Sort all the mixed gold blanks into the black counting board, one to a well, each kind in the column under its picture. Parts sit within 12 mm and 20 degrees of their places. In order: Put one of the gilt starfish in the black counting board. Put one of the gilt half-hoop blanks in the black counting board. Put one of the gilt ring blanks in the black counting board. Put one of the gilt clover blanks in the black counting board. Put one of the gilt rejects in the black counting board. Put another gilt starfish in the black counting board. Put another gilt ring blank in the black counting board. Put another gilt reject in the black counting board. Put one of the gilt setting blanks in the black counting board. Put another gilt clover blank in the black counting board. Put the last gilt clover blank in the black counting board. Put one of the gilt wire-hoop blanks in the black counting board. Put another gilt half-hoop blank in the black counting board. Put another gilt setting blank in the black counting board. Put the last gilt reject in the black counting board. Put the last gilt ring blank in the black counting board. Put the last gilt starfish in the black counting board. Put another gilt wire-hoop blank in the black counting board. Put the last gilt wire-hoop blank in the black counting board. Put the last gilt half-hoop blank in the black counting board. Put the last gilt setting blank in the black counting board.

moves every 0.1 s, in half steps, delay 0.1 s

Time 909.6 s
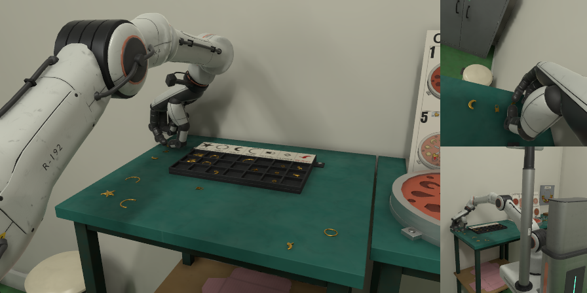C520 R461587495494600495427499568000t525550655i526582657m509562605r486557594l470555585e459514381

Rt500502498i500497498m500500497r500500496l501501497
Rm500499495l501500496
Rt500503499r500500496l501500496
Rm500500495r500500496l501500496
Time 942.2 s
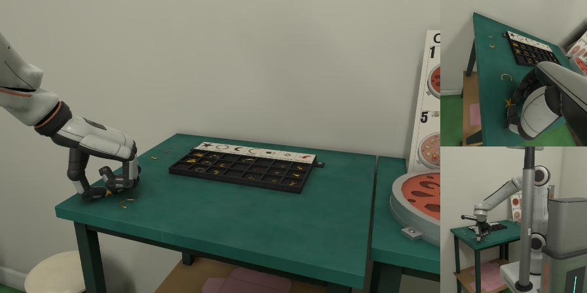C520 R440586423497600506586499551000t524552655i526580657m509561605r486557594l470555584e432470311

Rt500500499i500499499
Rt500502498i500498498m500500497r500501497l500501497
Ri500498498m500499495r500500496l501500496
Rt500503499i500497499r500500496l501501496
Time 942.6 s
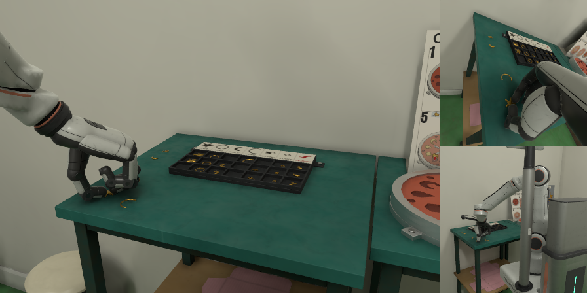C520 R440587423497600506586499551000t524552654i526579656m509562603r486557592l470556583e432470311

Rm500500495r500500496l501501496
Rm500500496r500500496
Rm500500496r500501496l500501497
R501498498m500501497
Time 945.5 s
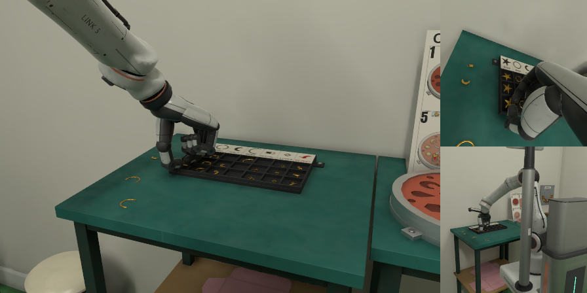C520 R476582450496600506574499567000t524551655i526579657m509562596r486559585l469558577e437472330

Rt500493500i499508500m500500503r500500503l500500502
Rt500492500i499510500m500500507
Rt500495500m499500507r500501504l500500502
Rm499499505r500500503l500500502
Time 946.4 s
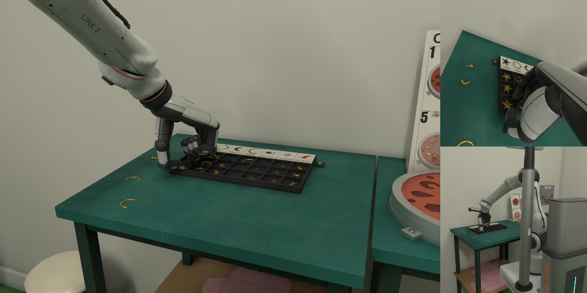C520 R476582450496600506575499567012t524543655i525591657m509562605r486559592l469557582e437472330

Rr500499502
Rl501499501
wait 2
R499490498t500495500i499504500
R497484495500498500500
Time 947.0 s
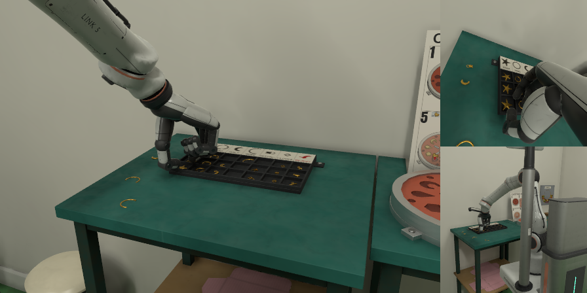C520 R476582450496600506575499567012t524543655i525591657m509562605r486557594l470556584e437472330

R484482469500490500500
R467488436500482500500
R449496408502476499500
R438504390500470500500i500500499
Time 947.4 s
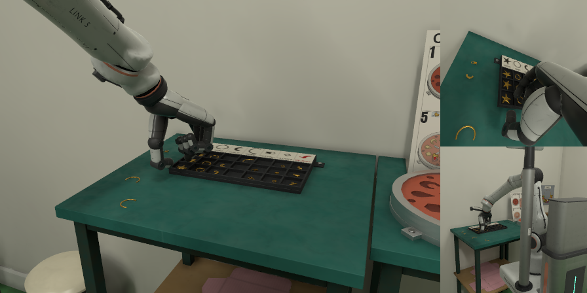C520 R471579441496600506568499573018t524538655i524595657m509562605r486557594l470556584e434470315

R437510386499468502500
R440514389499468502500
R453518415499474502500
R466520443497480503500
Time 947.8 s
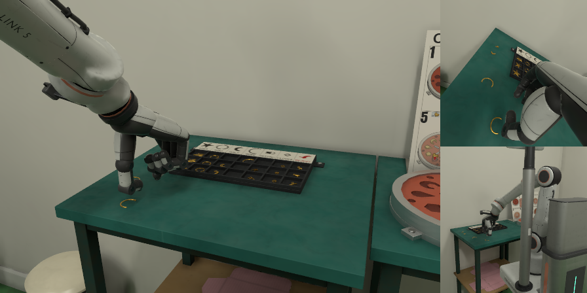C520 R458581417496600506549497587019t524538655i524595656m509562605r486557594l470556584e428472291

R482516472497488503500
hold
hold
hold
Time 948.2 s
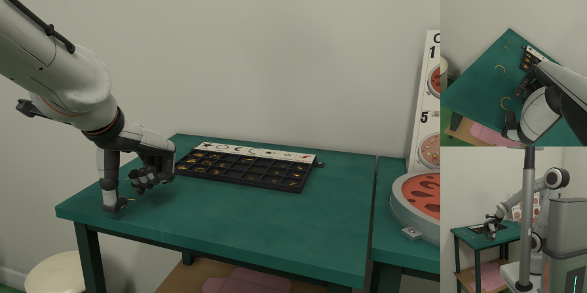C520 R455584412495600505543498590019t524538655i524595656m509562605r486557594l470556584e427472288

hold
R491506506499502502500
R485512512501504502500
R488514509500502500500
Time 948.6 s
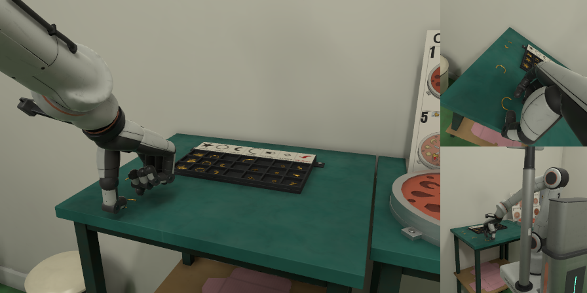C520 R454584412494600504543499590019t524538655i524595656m509562605r486557594l470556584e428472289

R494510502
R500506500
hold
hold
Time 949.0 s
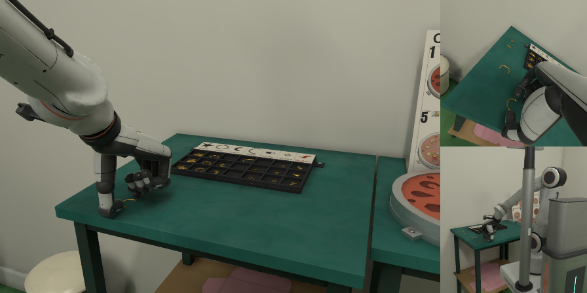C520 R452586414494600504544499590019t524538654i524595656m509562605r486557594l470556584e429471292

Rt500503500i500498500
Rt500505500i500496500
hold
R501500498i500496500
Rt500502500i500496501
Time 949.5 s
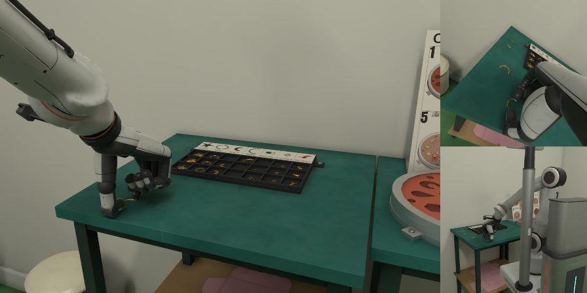C520 R452587414494600504544499590012t524543654i525591656m509562605r486557594l470556584e429471292

Ri500496501
R500502500t500502500i500496500
Rt500499500i500499500r500500499
R499502498t500500499i500499499m500500497r500500497l500500498
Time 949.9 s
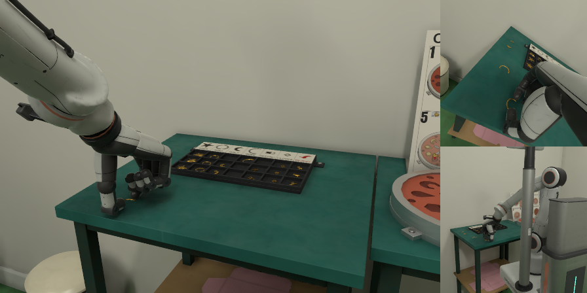C520 R452586414494600504544499590011t524543655i525589657m509561605r486557594l470556584e429471292

Rt500502499i500497499m500500496r500500496l500500496
Rm500500495r500500496
Rm500500496r500500496l500501497
hold
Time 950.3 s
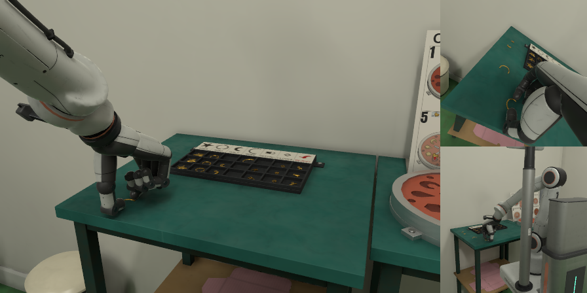C520 R452586414494600504544499590011t524543654i525589656m509562599r486557589l470556580e429471291

R500498500m500501498r499501497l500501498
R500492500
R504486499
R519486503
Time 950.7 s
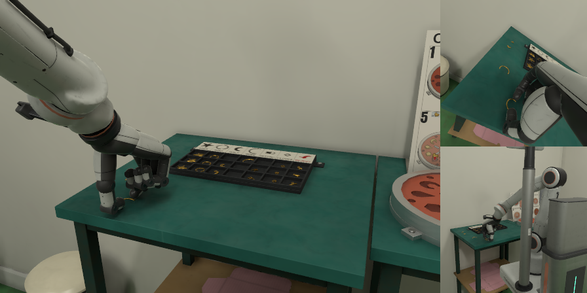C520 R452586414494600504544499590011t524543654i525589657m509562598r486558587l469557578e429471291

R538490511
R561490519
R581488524500498500500
R596486529
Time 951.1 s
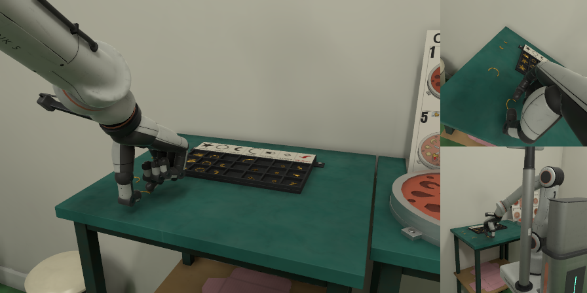C520 R464583418493600504543500590011t524543654i525588657m509563598r486558586l469557578e428470298

R605488531
R611490531501500498500
R612496535
R607498547501498498500
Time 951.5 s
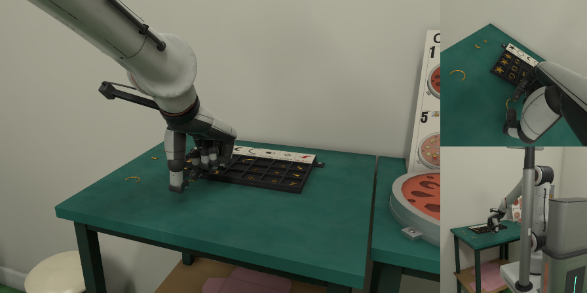C520 R488581425493600503543500590011t524543654i525588657m509563598r486558586l469557578e435470313

R594500558
R571500566
R549500570501500496500
R533498562
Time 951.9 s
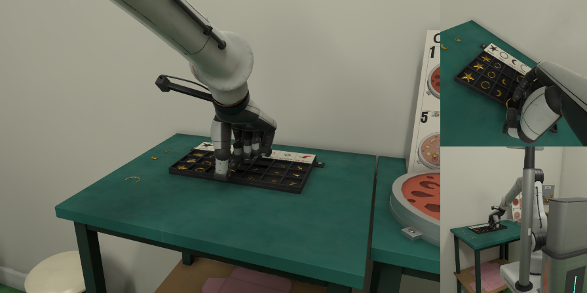C520 R503581437492600503542501591011t524543654i525588657m509563598r486558586l469557578e444472325

R523498550503498497500
R516498539
R511498528
R504502514
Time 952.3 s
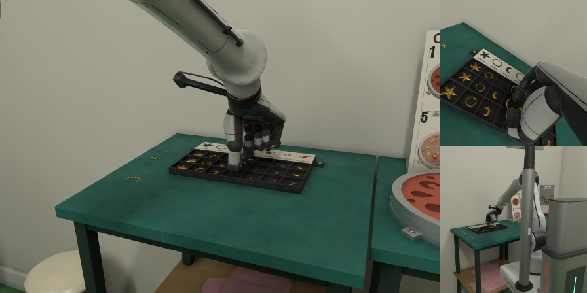C520 R509581448493600503541500591011t524543654i525588657m509563598r486558586l469557578e451476336

R499506504
R498506499
hold
hold
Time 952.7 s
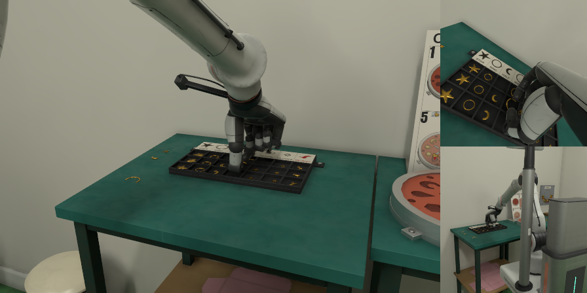C520 R509583449494600504541499591011t524543654i525588657m509563598r486558586l469557578e451476336

hold
hold
hold
R498498499
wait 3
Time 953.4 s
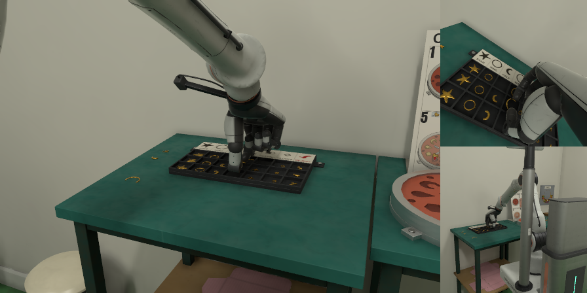C520 R509583449494600504541499591011t524543654i525588657m509563598r486558586l469557578e451476336

R501498496t500501500i500499500
Rt500499500i500499500
R501496496i500501500
Rt500498500i500502500
Rt500497500i500503500
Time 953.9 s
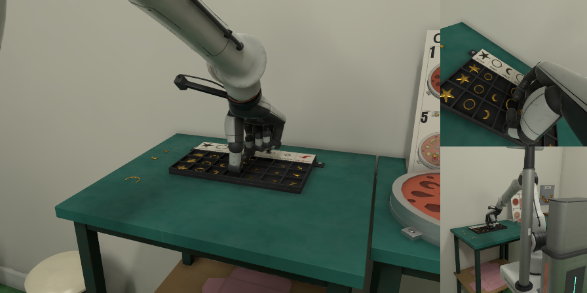C520 R509582449494600504541499591012t524542655i525589657m509563598r486558586l469557578e451476336

R499496498t500496500i499505500m500500503r500500503l500500502
Rm500499505l501498504
Rt500499500m500499506r500501504l501498504
Rm500500504r500500503l501499504
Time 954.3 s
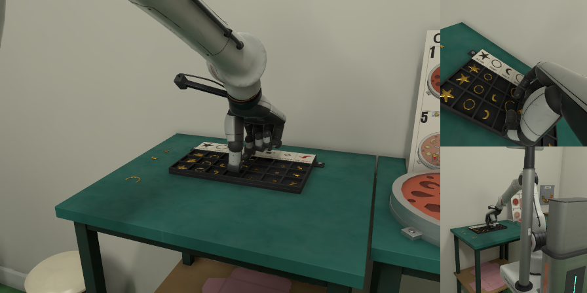C520 R509582449494600504541499591018t524538654i524594657m509562601r486558589l469556581e451476336

Rm500500503r500500503
Ri500501500
R499492498t500499500m500500501r500499502
R497486497500502500500
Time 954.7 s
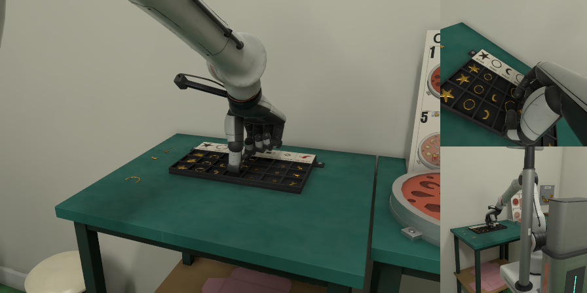C520 R509582449494600504541499591018t524538654i524595657m509561605r486557593l470555584e451476336

R482482494500512500500
R465484491500522500500
R456486491499528498500
R458492490498528499500
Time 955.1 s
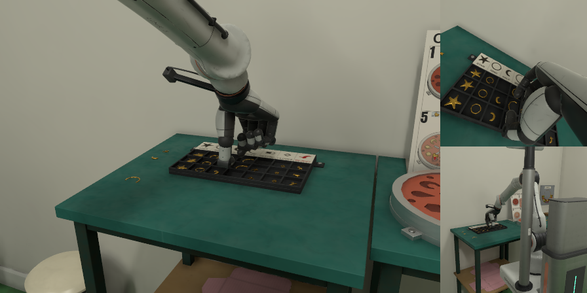C520 R504579447494600505551499586019t524538654i524595657m509562605r486557594l470555584e447474333

R459496492498528501500
R459496492500530500500
R454498489500532500500
R449498488498532499500
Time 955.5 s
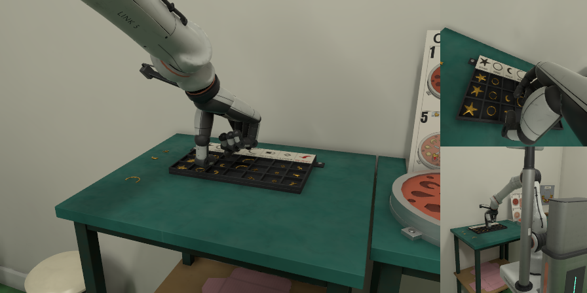C520 R495578446495600506569499572019t524538654i524595657m509562605r486557594l470555584e442472329

R441498488498538499500
R431500487498546501500
R422500485498552501500
R413498483498558499500
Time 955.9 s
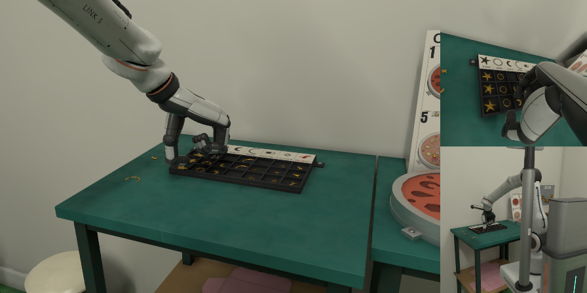C520 R479578443497600508591499542019t524538654i524595657m509562605r486557594l470555584e436472327

R404502481498564499500
R402508482496566501500
R407514483497564503500
R415514485497562503500
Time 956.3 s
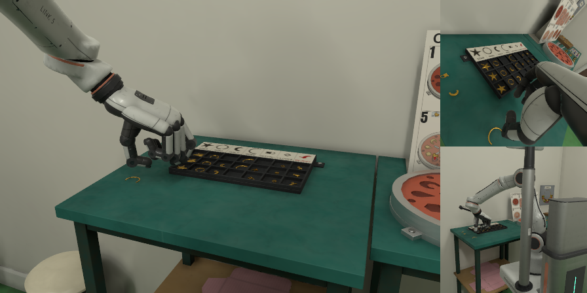C520 R462579440502600509600498501019t524538654i524595657m509562605r486557594l470555584e432473333

R426516486495560503500
R441520488495550503500
R458522490497538503500
R480514495497520503500
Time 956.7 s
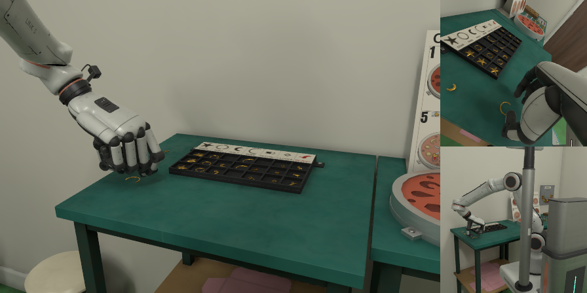C520 R447583438505600507591498458019t524538654i524595657m509562605r486557594l470555584e426479349

hold
hold
hold
R508504508501498502500
